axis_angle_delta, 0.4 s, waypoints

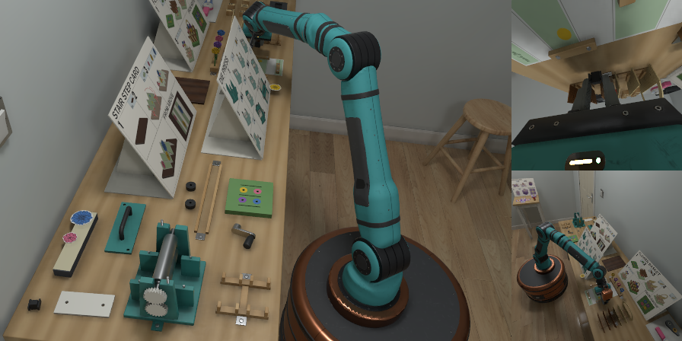R 161 -970 850, -27 -59 -76, 91 -42 0, 22. Camera 801 752 1783, -28 -69 -66, -95 30 9

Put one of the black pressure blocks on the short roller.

position: -4.4 10.4 4.6; rotation: 0.04 -0.04 1.00 6.1; gripper: 0.0
